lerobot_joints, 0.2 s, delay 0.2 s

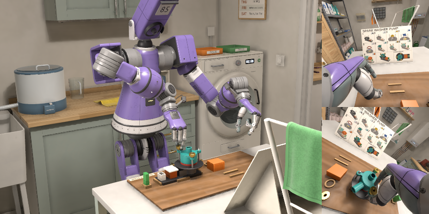R joints 110 27 -125 126 45 -77 122, 391 -66 129, 0 -1 -100, 98 -17 0, 18, tips 15 24 124, 15 70 125, 7 43 72, -10 41 65. L joints 27 30 -7 116 36 -81 45, 484 193 163, 11 -46 -88, -97 -25 0, 23, tips 15 -20 125, 15 -73 126, 7 -43 74, -10 -40 66. Torso joints 535. Base. Camera 1665 -889 665, -84 49 -24, 51 86 -3
{"right_j1.pos": 110.2, "right_j2.pos": 26.6, "right_j3.pos": -124.6, "right_j4.pos": 126.4, "right_j5.pos": 45.1, "right_j6.pos": -77.3, "right_j7.pos": 122.4, "right_grip.pos": 18, "right_thumb_x.pos": 14.8, "right_thumb_y.pos": 23.8, "right_thumb_z.pos": 124.3, "right_index_x.pos": 15.0, "right_index_y.pos": 69.7, "right_index_z.pos": 125.4, "right_middle_x.pos": 6.6, "right_middle_y.pos": 42.9, "right_middle_z.pos": 72.5, "right_ring_x.pos": -9.8, "right_ring_y.pos": 41.0, "right_ring_z.pos": 64.6, "left_j1.pos": 26.7, "left_j2.pos": 29.8, "left_j3.pos": -6.6, "left_j4.pos": 115.5, "left_j5.pos": 35.5, "left_j6.pos": -81.0, "left_j7.pos": 45.4, "left_grip.pos": 24, "left_thumb_x.pos": 14.6, "left_thumb_y.pos": -20.1, "left_thumb_z.pos": 124.7, "left_index_x.pos": 15.0, "left_index_y.pos": -72.9, "left_index_z.pos": 125.5, "left_middle_x.pos": 6.5, "left_middle_y.pos": -43.0, "left_middle_z.pos": 74.1, "left_ring_x.pos": -9.8, "left_ring_y.pos": -40.2, "left_ring_z.pos": 65.9, "t1.pos": 534.8, "forward.pos": 0.0, "left.pos": 0.0, "turn_left.pos": 0.0}

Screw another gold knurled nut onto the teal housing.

{"right_j1.pos": 115.1, "right_j2.pos": 40.5, "right_j3.pos": -131.8, "right_j4.pos": 124.1, "right_j5.pos": 41.3, "right_j6.pos": -34.9, "right_j7.pos": 69.5, "right_grip.pos": 18, "right_thumb_x.pos": 14.8, "right_thumb_y.pos": 23.9, "right_thumb_z.pos": 124.3, "right_index_x.pos": 15.0, "right_index_y.pos": 68.8, "right_index_z.pos": 125.4, "right_middle_x.pos": 6.6, "right_middle_y.pos": 43.5, "right_middle_z.pos": 73.8, "right_ring_x.pos": -9.8, "right_ring_y.pos": 41.0, "right_ring_z.pos": 65.2, "left_j1.pos": 26.7, "left_j2.pos": 29.9, "left_j3.pos": -6.6, "left_j4.pos": 115.3, "left_j5.pos": 35.6, "left_j6.pos": -80.9, "left_j7.pos": 45.3, "left_grip.pos": 24, "left_thumb_x.pos": 14.7, "left_thumb_y.pos": -19.9, "left_thumb_z.pos": 124.6, "left_index_x.pos": 15.0, "left_index_y.pos": -72.7, "left_index_z.pos": 125.5, "left_middle_x.pos": 6.5, "left_middle_y.pos": -43.1, "left_middle_z.pos": 74.3, "left_ring_x.pos": -9.8, "left_ring_y.pos": -40.5, "left_ring_z.pos": 65.4, "t1.pos": 535.0, "forward.pos": 0.0, "left.pos": 0.0, "turn_left.pos": 0.0}
